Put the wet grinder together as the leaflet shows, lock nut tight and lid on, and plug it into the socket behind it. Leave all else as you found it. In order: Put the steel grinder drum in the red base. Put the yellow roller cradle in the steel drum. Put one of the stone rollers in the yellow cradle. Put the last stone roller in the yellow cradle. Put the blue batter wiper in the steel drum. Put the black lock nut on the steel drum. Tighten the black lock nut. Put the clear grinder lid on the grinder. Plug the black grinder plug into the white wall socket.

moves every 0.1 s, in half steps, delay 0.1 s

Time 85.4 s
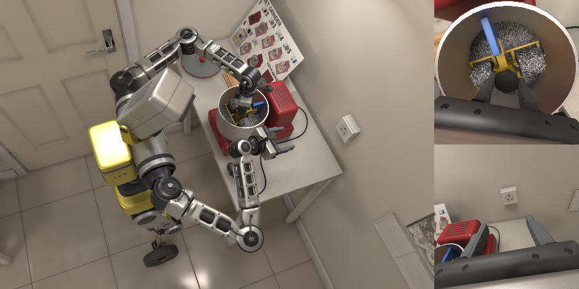C562 R585791413585533541544501410070e547794322 L549825463500600500476500403040e490772504

L502500498500614500500
L502500498500616500500
L502500498500616500500
L502500498500614500500
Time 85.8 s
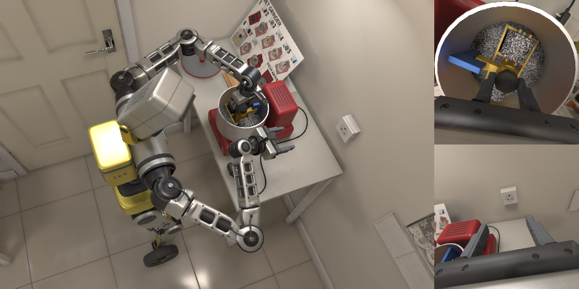C562 R585791413585534541544501410070e547794322 L549825463500600500412500453040e490774504

L502500496500614500500
L502500496500616500500
L500500496500616500500
L500500496500614500500
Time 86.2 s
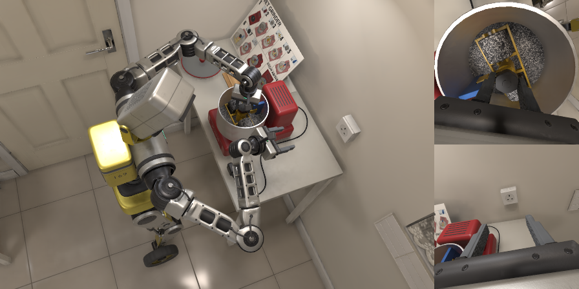C562 R585791414585534541544501410070e547794322 L549825463500600500403500524040e490775504

L500500498500614500500
L500500498500616500500
L500500498500616500500e500500500
L500500498500614500500
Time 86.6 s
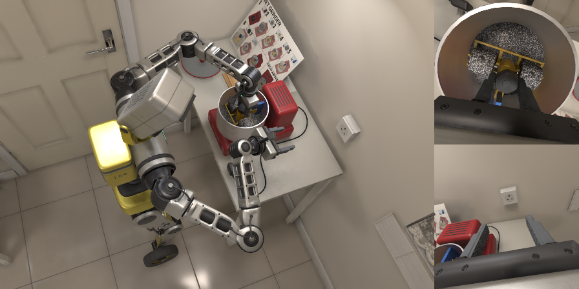C562 R585791413585534541544501410070e547794322 L549825463500600500463500593040e490777504

L500500498500614500500
L500500498500608500512
L500500498500570500500
hold
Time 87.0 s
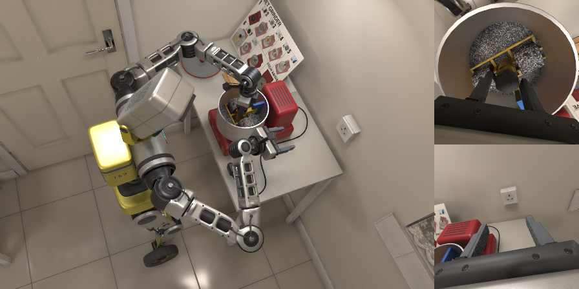C562 R585791413585534541544501410070e547794322 L549825463500600500539500592052e491777504

hold
L500500502500492500500
L500500502500454500500
L500500500500410500500
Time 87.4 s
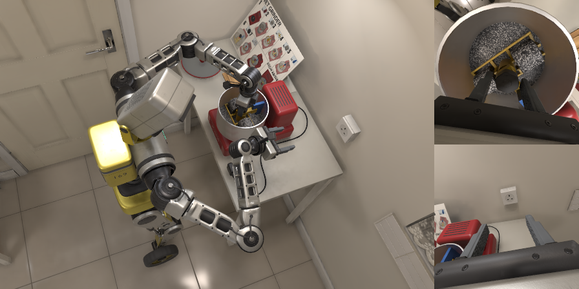C562 R585791413585534541544501410070e547794322 L549825463500600500538500592052e491777504

L500500500500390500500
L500500500500386500500e496490502
L500500500500386500500
L500500500500386500500
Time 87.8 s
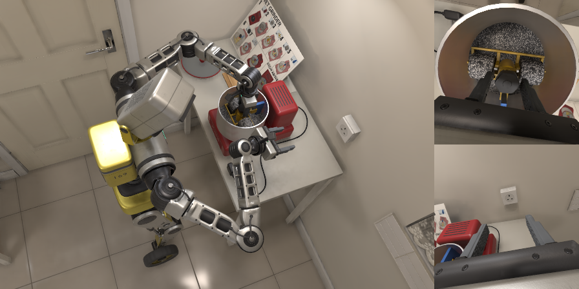C562 R585791413585534541544501410070e547794322 L549825463500600500471500596052e491776504

L500500500498386500500
L500500500498386500500
L500500500500386500500
L500500500500386500500
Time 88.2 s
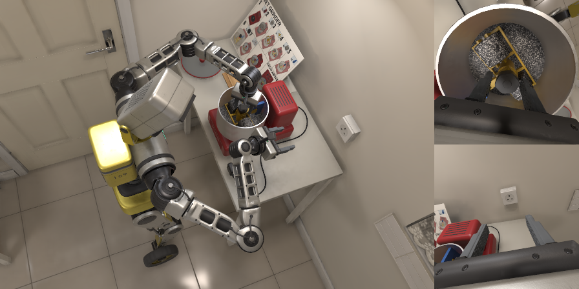C562 R585791413585534541544501410070e547794322 L549825463500600500406500533052e490775504

L500500500500384500500
L500500500500384500500
L500500500500386500500e498488500
L500500500500386500500
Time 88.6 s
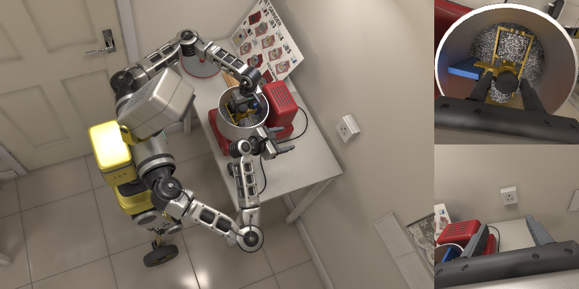C562 R585791413585534541544501410070e547794322 L549825463500600500413500451052e490775504

L500500500500386500500
L500500500500386502500
L500500500500386502500
L500500500500386500500
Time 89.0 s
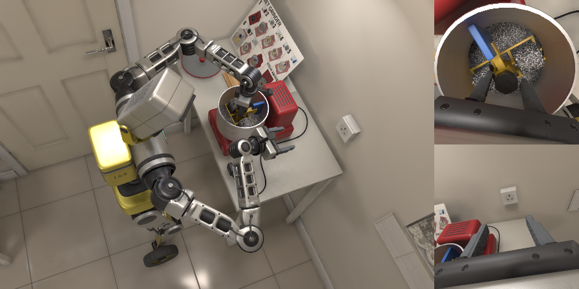C562 R585791413585534541544501410070e547794322 L549825463500600500467500405052e490773504

L500500500500386500500
L500498500500386500500
L500500500502386500500
L500500500502386500500
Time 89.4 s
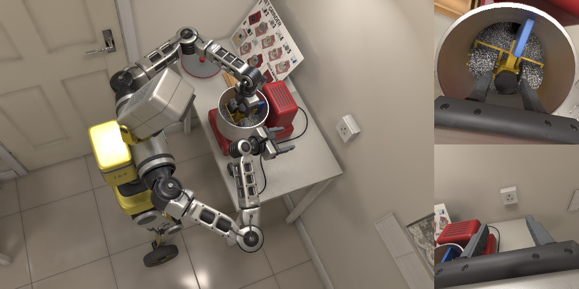C562 R585791413585534541544501410070e547794322 L549825463500600500557500418052e490772504

L500500500500386500500e498484498
L500500500500386500500
L500500500500386500500
L500500498500386500500
